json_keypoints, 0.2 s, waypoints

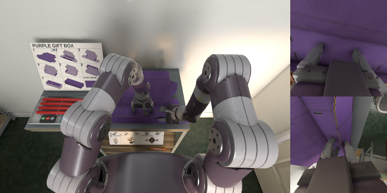R 378 -87 64, 37 49 -79, -91 3 -41, 37. L 435 16 15, 1 0 -100, 0 -100 0, 92. Base. Head 0 55. Camera 11 0 768, 57 0 -82, 0 -100 0
{"right": {"points": [333.3, -145.8, 159.1, 403.8, -88.1, 75.9, 351.5, -86.6, 52.4]}, "left": {"points": [434.0, 15.3, 134.9, 434.9, -40.5, 14.8, 434.9, 71.5, 15.0]}, "base": [0.0, 0.0, 0.000], "head": [0.001, 0.960]}

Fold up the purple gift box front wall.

{"right": {"points": [352.8, -146.1, 145.1, 423.5, -88.4, 62.3, 372.2, -86.8, 38.8]}, "left": {"points": [432.0, 14.0, 126.4, 431.9, -40.2, 5.4, 432.5, 72.9, 7.5]}, "head": [0.001, 0.962]}
